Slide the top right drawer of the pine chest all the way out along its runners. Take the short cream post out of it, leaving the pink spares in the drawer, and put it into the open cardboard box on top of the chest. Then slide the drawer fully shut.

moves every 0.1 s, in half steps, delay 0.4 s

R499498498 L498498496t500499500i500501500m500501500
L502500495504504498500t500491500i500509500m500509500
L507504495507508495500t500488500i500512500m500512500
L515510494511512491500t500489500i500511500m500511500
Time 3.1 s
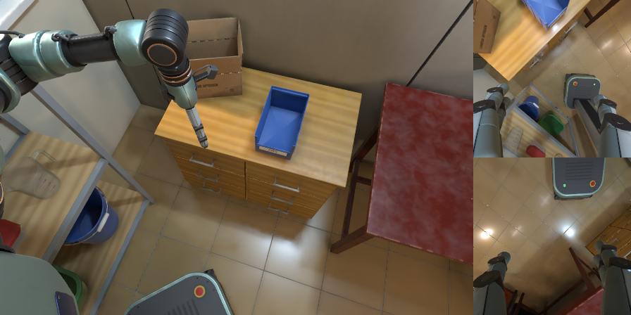C564 R550680206500600500454500589126t500425646i512574647m488574647e483648171 L465643345500600500546500411126t500575645i512426647m488426647e387594341

L526518494516518487500t500492500i500511500m500511500
L534522492520522485500t500493500i500511500m500511500
L537526495520524485500t500494500i500511500m500511500
L539526495522524484500t500494500i500511500m500511500
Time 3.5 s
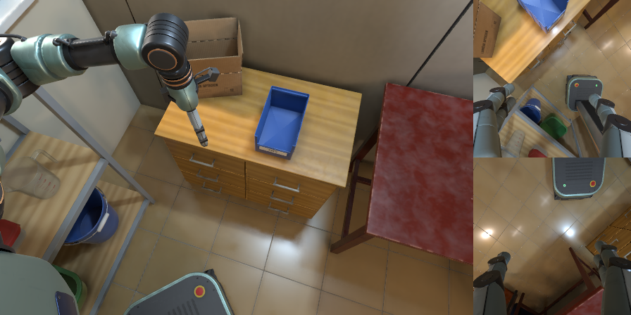C564 R550680206500600500454500589126t500425646i512574647m488574647e483648171 L468644344504600505541503409109t500564646i512438647m488438647e387597340

L539526495522522484500t500494500i500511500m500511500
L538526493524524484500t500493500i500511500m500511500
L538526493524524484500t500492500i500511500m500511500
L539526495524524485500t500491500i500512500m500512500
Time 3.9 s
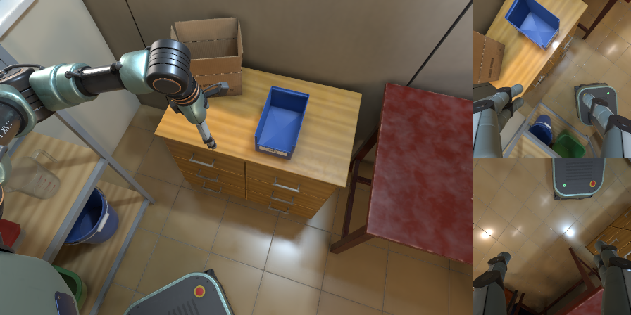C564 R550680206500600500454500589126t500425646i512574647m488574647e483648171 L476650344517597517525513404088t500556646i512451647m488451647e389612333

L541526494524524485500t500491500i500512500m500512500
L540526492522522486500t500491500i500512500m500512500
L542526491524522485500t500490500i500511500m500511500
L542528491524522485500t500489500i500506500m500506500
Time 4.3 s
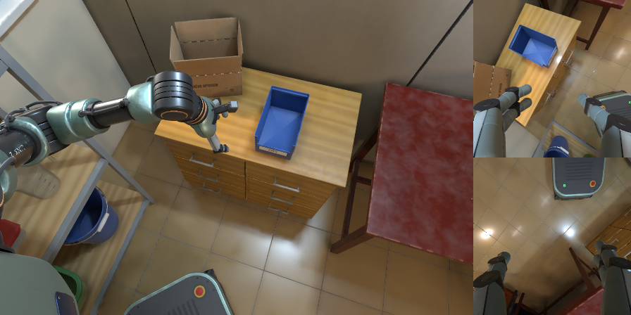C564 R550680206500600500454500589126t500425646i512574647m488574647e483648171 L485656343532590529510528404066t500547646i512464647m488464647e391627320

L542526491524522485500t500488500i500505500m500505500
L542526491525522487500t500487500
L542526491527522487500t500489497i500510497m500510497
L544528490527522487500t500496500i500501500m500501500
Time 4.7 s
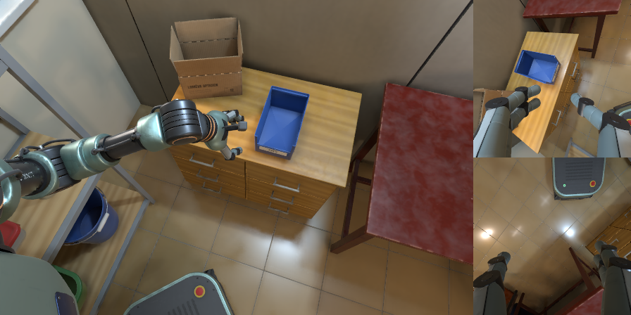C564 R550680206500600500454500589126t500425646i512574647m488574647e483648171 L495662342546580538497544410041t500535646i512477647m488477647e394639304

L541526489528520488500t500499500
L543526489528520488500i500496501m500496501
L543526489528520488500
L541524489525518487500
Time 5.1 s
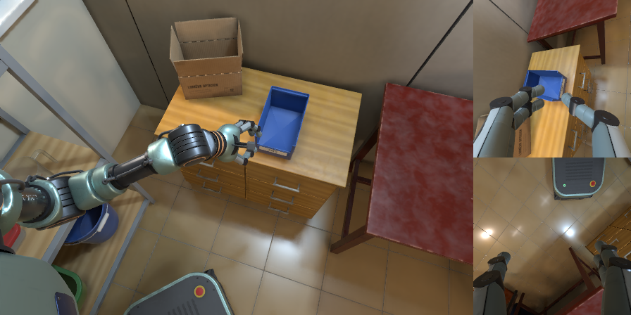C564 R550680206500600500454500589126t500425646i512574647m488574647e483648171 L505668341560567543488561422022t500522645i512483646m488483646e397645289

L534520492521514489500
L525516492518512492500
L517510493513508495500
L507502497506504498500
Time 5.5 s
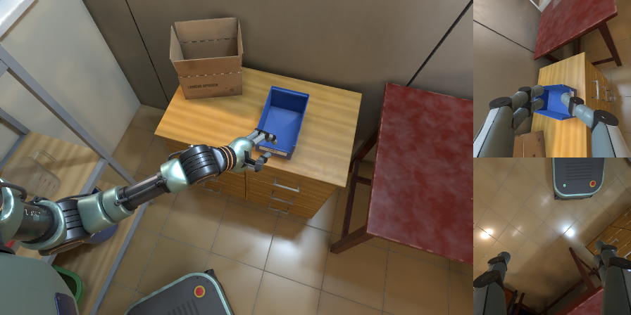C564 R550680205500600500454500589126t500425646i512574647m488574647e483648171 L515674339572552546484577438026t500522646i512479647m488479647e401648279

L502500499502502499500
hold
hold
hold
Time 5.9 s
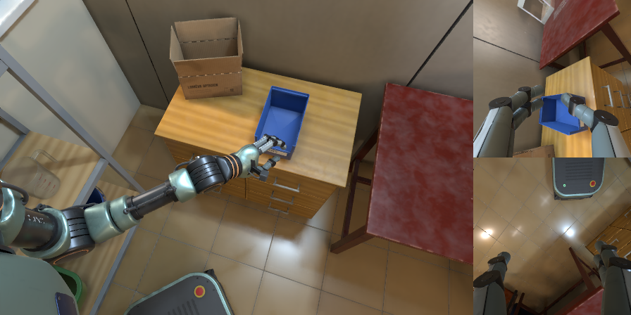C564 R550680205500600500454500589126t500425646i512574647m488574647e483648171 L520677338576545546483583447026t500522646i512479647m488479647e403648276

hold
hold
L497496497
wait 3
R499502498
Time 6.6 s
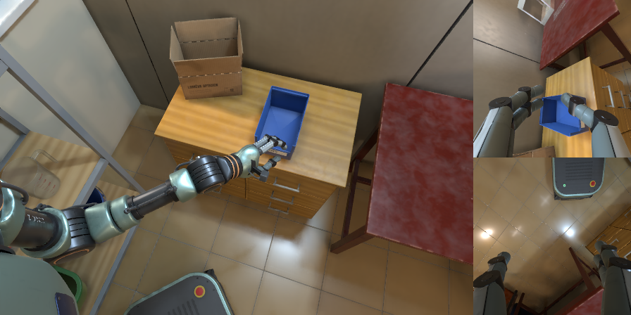C564 R550680205500600500454500589126t500425646i512574647m488574647e483648171 L520677338577545546483583447026t500522646i512479647m488479647e403648276

R499506498e500508500 L500504500e501508502
R497512499e500516500 L500512500e501516502
R497518499e500522500 L497520499e500522500
R497526499e500528500 L497524499e500528500
R499532498e502534499 L497532499e500536500
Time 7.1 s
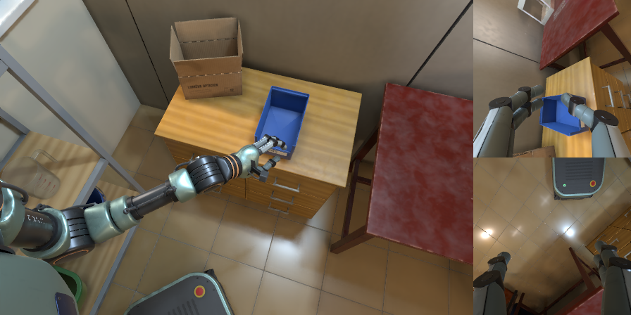C564 R550681205500600500454500589126t500425646i512574647m488574647e483649171 L520677338577545546483583447026t500522646i512479647m488479647e403649276

R499538498e502540499 L499538498e502540499
R500544500e500540500 L499544498e502542499
R497550499e497542499 L500548500e502542499
R497548499e497542499 L498548501e502542499
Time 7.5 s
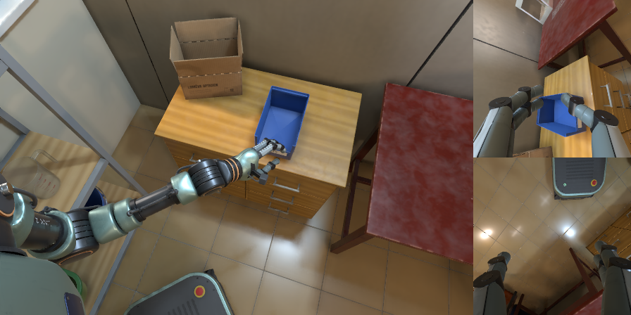C564 R550687205500600500454500589126t500425646i512574647m488574647e483655171 L520683338577545546483583447026t500522646i512479647m488479647e403655276

R497540499e500540500 L497540499e500540500
R500538500e500540500 L497538499e500540500
R499540498e500542500 L499540498e502542499
R499540498e500542500 L499540498e502542499
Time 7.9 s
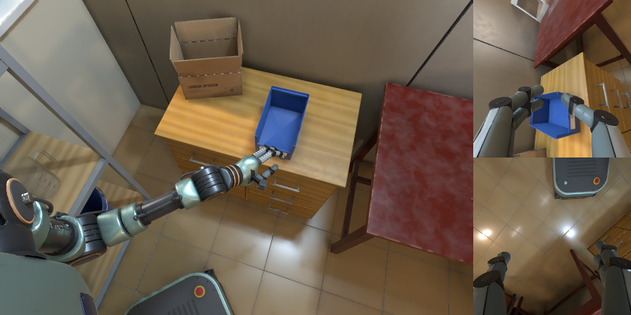C564 R550697205500600500454500589126t500425646i512574647m488574647e483664171 L520694338577545546483583447026t500522646i512479647m488479647e403664276

R497536499e501540502 L499536498e500542500
R498538501e501540502 L497538499e500540500
R500538500e503540501 L497538499e501540502
R499536498e502540499 L500536500e501540502
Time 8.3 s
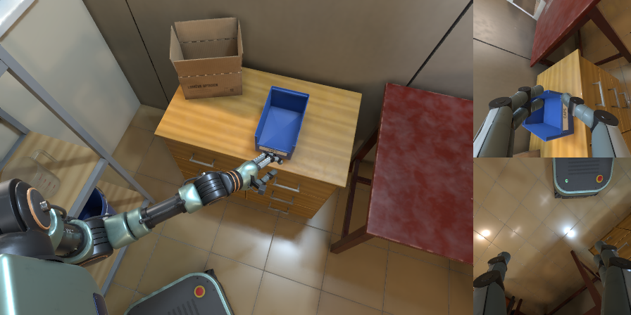C564 R550707205500600500454500589126t500425646i512574647m488574647e483673171 L520703338577545546483583447026t500522646i512479647m488479647e403673276

R499540498e500542500 L500538500e503542501
R497538499e500542500 L499538498e500542500
R497540499e500542500 L497542499e500542500
R498540501e500540500 L497540499e500540500
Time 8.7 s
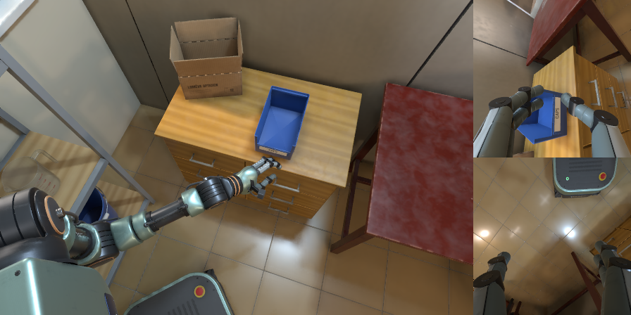C564 R550715205500600500454500589126t500425646i512574647m488574647e483682171 L520712338577545546483583447026t500522646i512479647m488479647e403682276

R500538500e500540500 L497538499e500540500
R499538498e502540499 L499536498e500542500
R499540498e500540500 L500538500e503540501
R497540499e500540500 L500540500e503542501
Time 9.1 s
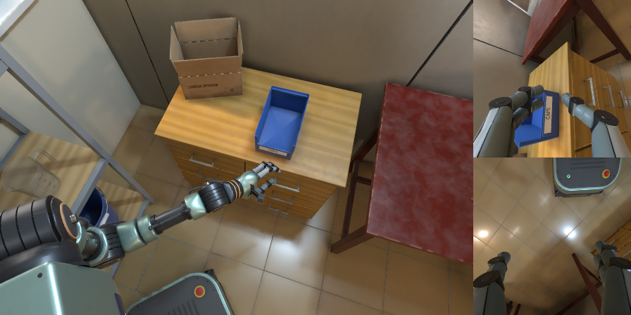C564 R550724205500600500454500589126t500425646i512574647m488574647e483691171 L520721338577545546483583447026t500522646i512479647m488479647e403691276

R498536501e501540502 L499536498e500540500
R500540500e500542500 L499540498e500542500
R499538498e502542499 L497538499e500542500
R499538498e502542499 L498538501e500542500
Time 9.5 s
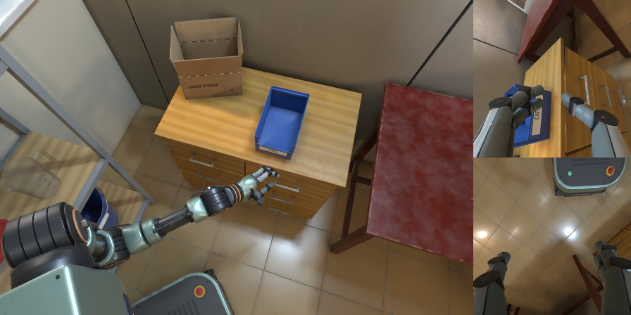C564 R550733205500600500454500589126t500425646i512574647m488574647e483700171 L520730338577545546483583447026t500522646i512479647m488479647e403700276

R500540500e500540500 L500540500e500540500
R498542501e500540500 L499542498e502540499
R497536499e500540500 L499536498e500540500
R499538498e500540500 L497536499e500540500
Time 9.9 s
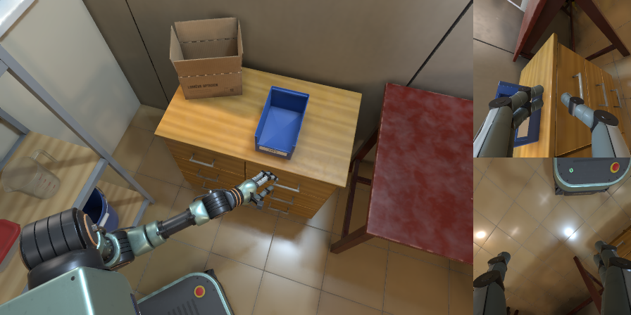C564 R550742205500600500454500589126t500425646i512574647m488574647e483709171 L520739338577545546483583447026t500522646i512479647m488479647e403709276

R499538498e502540499 L498536501e501540502
R499538498e500540500 L500538500e501540502
R500538500e500540500 L499538498e502540499
R498538501e500540500 L499538498e500540500
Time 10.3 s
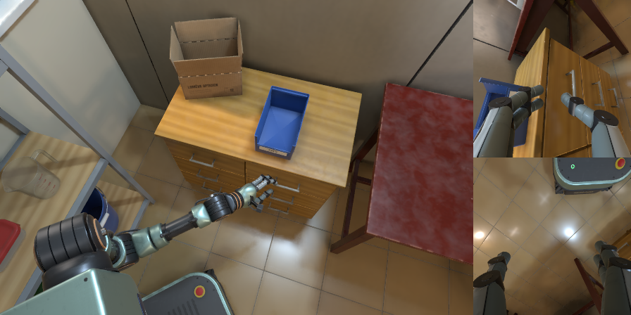C564 R550751205500600500454500589126t500425646i512574647m488574647e483718171 L520748338577545546483583447026t500522646i512479647m488479647e403718276

R498540501e500542500 L499540498e500542500
R499540498e500542500 L500540500e501542502
R499536498e502540499 L500536500e501540502
R500530500e503540501 L498530501e499540503
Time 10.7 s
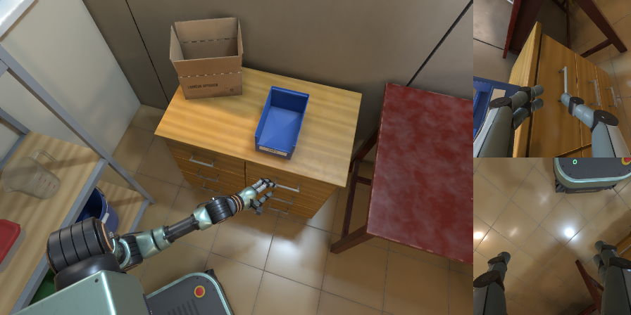C564 R550760205500600500454500589126t500425646i512574647m488574647e483727171 L520757338577545546483583447026t500522646i512479647m488479647e403727276

R500524500e503536503 L497522499e499536503
R497518499e503526501 L497518499e500526500
R497510499e500512500 L499508498e500514500
L500502500
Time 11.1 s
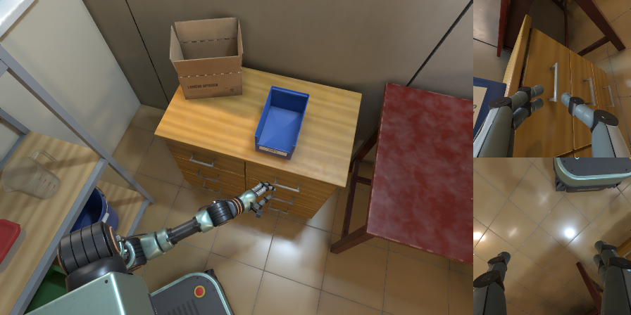C564 R550768205500600500454500589126t500425646i512574647m488574647e483736171 L520765338577545546483583447026t500522646i512479647m488479647e403736276

R500500500
hold
hold
L503500501
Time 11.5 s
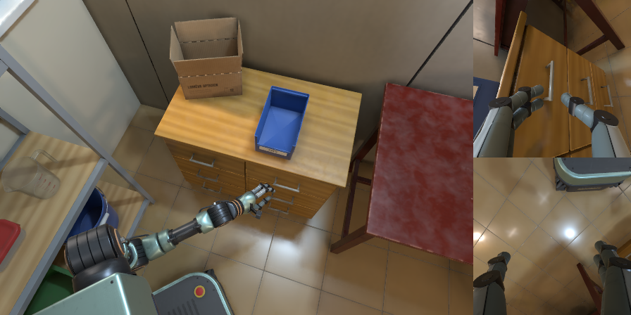C564 R550771205500600500454500589126t500425646i512574647m488574647e483739171 L520767338577545546483583447026t500522646i512479647m488479647e403740276

L520510511
L539522521
L551528528
L554528530
L543522525
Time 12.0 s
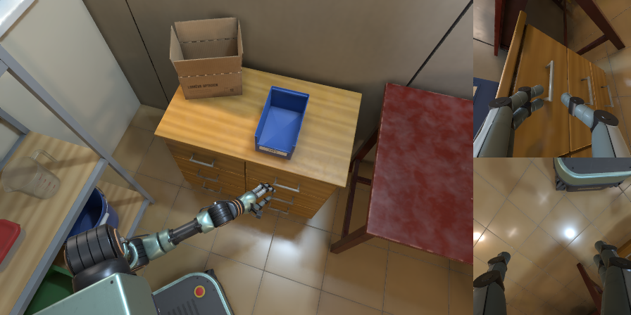C564 R550771205500600500454500589126t500425646i512574647m488574647e483739171 L521769339577545546483583447026t500522646i512479647m488479647e405740277

L532518519
L528516516
L525512513
L514506507
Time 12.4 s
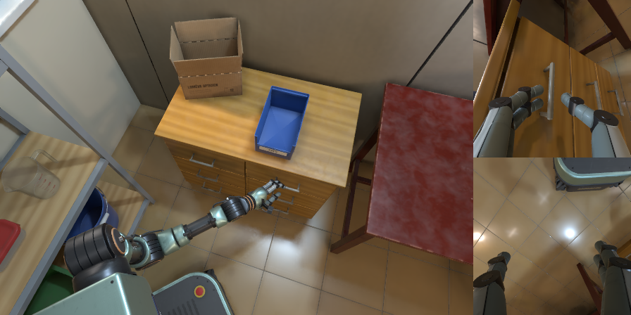C564 R550771205500600500454500589126t500425646i512574647m488574647e483739171 L532775345577545546483583447026t500522646i512479647m488479647e418740281

hold
hold
Lt500496500i500504500m500504500
Lt500495500i500505500m500505500
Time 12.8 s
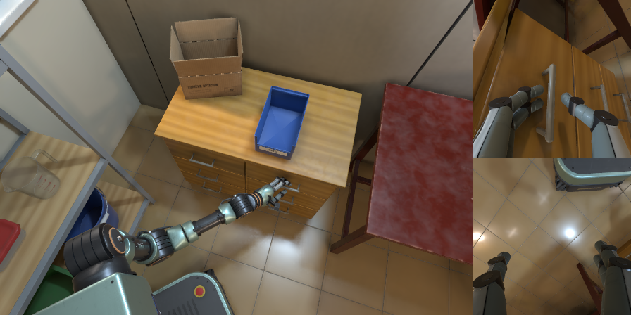C564 R550771205500600500454500589126t500425646i512574647m488574647e483739171 L538778348577545546483583447026t500522646i512479647m488479647e424739283

Lt500495500i500505500m500505500
Lt500495500i500505500m500505500
Lt500495500i500505500m500505500
Lt500495500i500506500m500505500
Lt500495500i500500499m500505500
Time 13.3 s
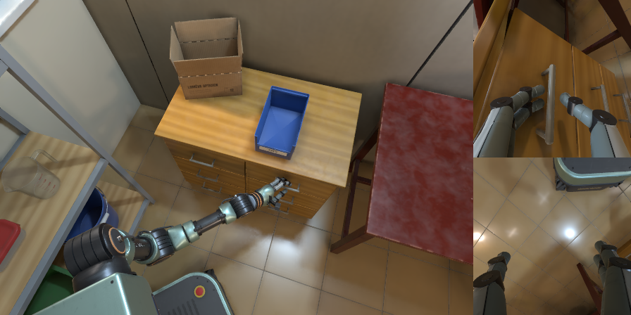C564 R550771205500600500454500589126t500425646i512574647m488574647e483739171 L538778348577545546483583447019t500519646i512483647m488483647e424739283

Lt500495500m500505500
Lt500495500m500505500
Lt500495500m500506500
Lt500495498i500505499m500504498
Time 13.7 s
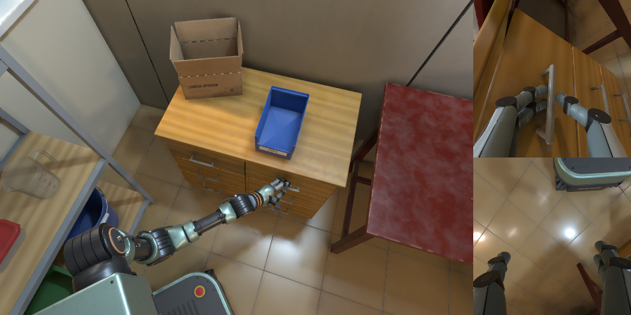C564 R550771205500600500454500589126t500425646i512574647m488574647e483739171 L538777348577545546483583447009t500513646i512486648m488488647e424739283

Lt500487492i500513495m500510494
Lt500485491i500515495m500510494
Lt500484491i500516494m500510495
Lt500482490i500518493m500511495
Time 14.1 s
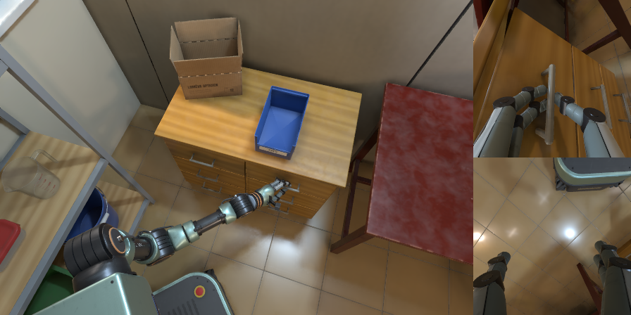C564 R550771205500600500454500589126t500425646i512574647m488574647e483739171 L537778348577545546483583447002t500508646i512484647m488494647e424739283

Lt500480488i500520492m500512494
Lt500477486i500522490m500514492
L497496499t500474483i500525488m500516490
L497498497499502498500m500516491
L496500495500504496500
L494500492501504497500
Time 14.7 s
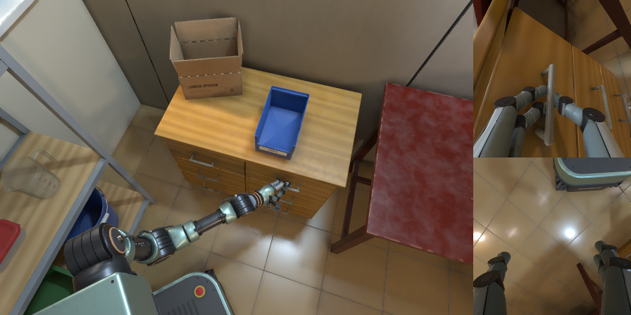C564 R550771205500600500454500589126t500425646i512574647m488574647e483739171 L538778348577545546483583447000t500506644i512486646m488499644e424739284

L493500488500504500500t500476484
L491498484497504499500
L490498482499504498500i500526487
L489498479499506498500
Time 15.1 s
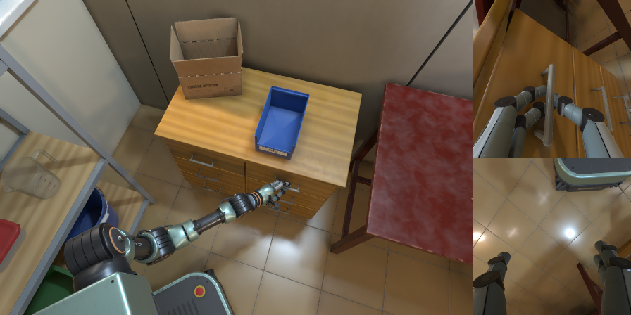C564 R550771206500600500454500589126t500425646i512574647m488574647e483739171 L538778348578543545484584447000t500505644i512486646m488500643e423739284

L489498474499506498500
L488498472499506498500
L488498470498506496500
L486498467498508496500
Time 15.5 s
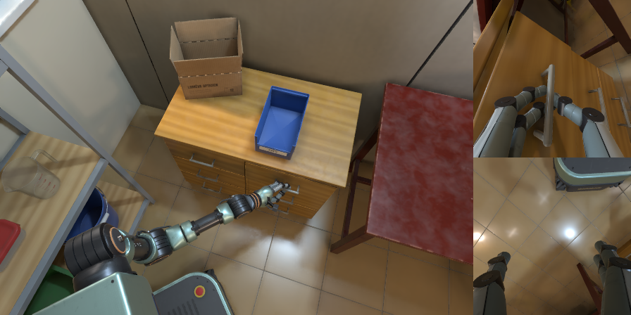C564 R550771205500600500454500589126t500425646i512574647m488574647e483739171 L537778345580542542484583447000t500505644i512486646m488500643e421739283

L485498463498508496500
L484498461498508496500
L483498459500510496500
L481498456500510496500
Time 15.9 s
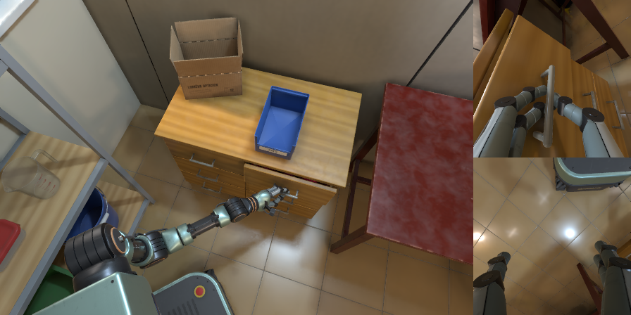C564 R550771205500600500454500589126t500425646i512574647m488574647e483739171 L535778340583541538484583446000t500505644i512485646m488501643e417740281

L482498451498510494500
L480498448498510494500
L479498446498512494500
L479498444500512494500t500477485i500528486
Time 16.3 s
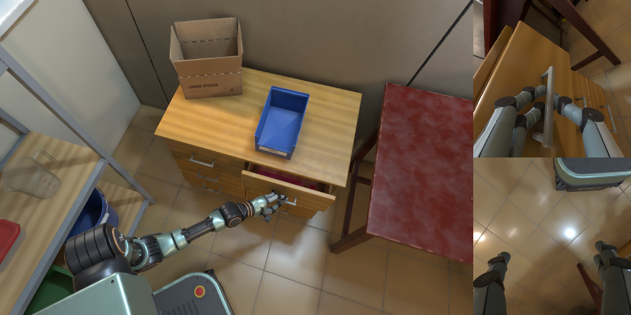C564 R550771205500600500454500589126t500425646i512574647m488574647e483739171 L533778332587538533484583447000t500505644i512485647m488501643e413740277

L477498440500512494500
L476498438500512494500
L477498436500512494500
L476498432501512493500
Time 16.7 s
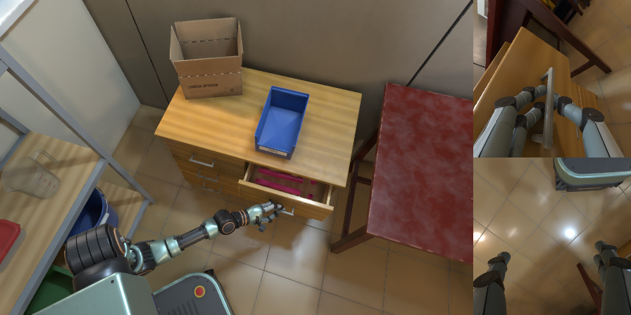C564 R550771205500600500454500589126t500425646i512574647m488574647e483739171 L529779322590534526484583446000t500505644i512485647m488501643e407740271

L474498428503512492500
L473498425503514492500
L473498425505516491500
L469498422506516489500
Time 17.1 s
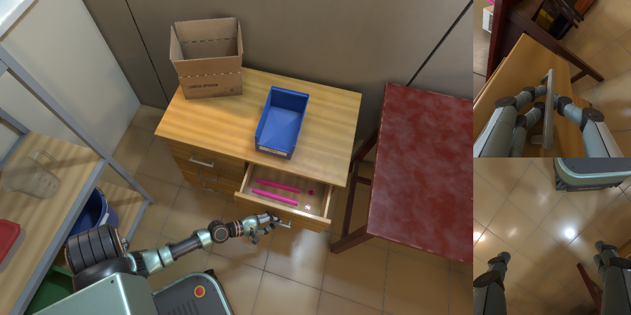C564 R550771205500600500454500589126t500425646i512574647m488574647e483739171 L525779309594530519484583447000t500505644i512485647m488501643e402739263

L466498419508518488500
L461498423508520488500
L459496428509520485500
L462496445508516488500
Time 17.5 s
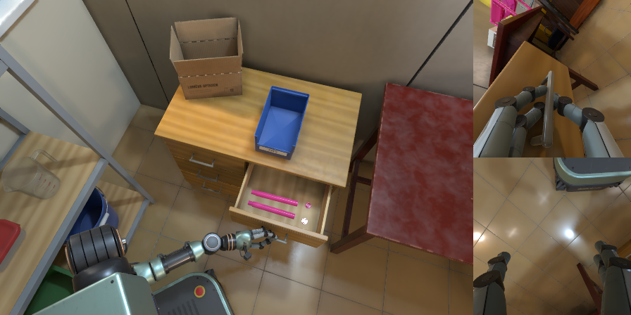C564 R550771205500600500454500589126t500425646i512574647m488574647e483739171 L520779294597523511485586451000t500505644i512486647m488501643e397737253

L467496462507514491500
L471496473506512493500
L473496477504510494500
hold
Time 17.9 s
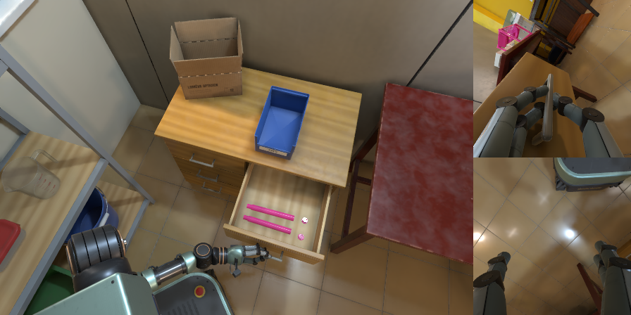C564 R550771205500600500454500589126t500425646i512574647m488574647e483739171 L514778279599514500488590459000t500506644i512487646m488502643e393734247

L482496494501502497500t500474484m500514491
Lt500472482i500523489
Li500523488
Lt500472481
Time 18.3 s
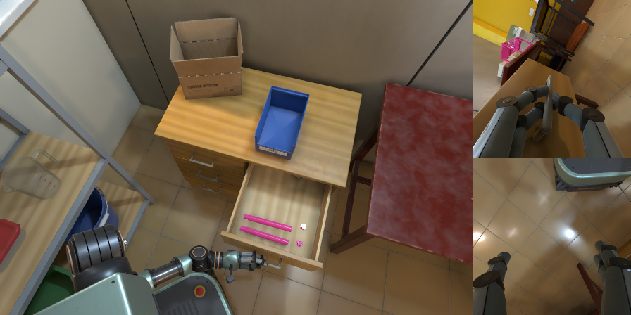C564 R550771205500600500454500589126t500425646i512574647m488574647e483739171 L512778275599510495489592462000t500506644i512488646m488502643e392734247

Li500524488m500515491
hold
hold
hold
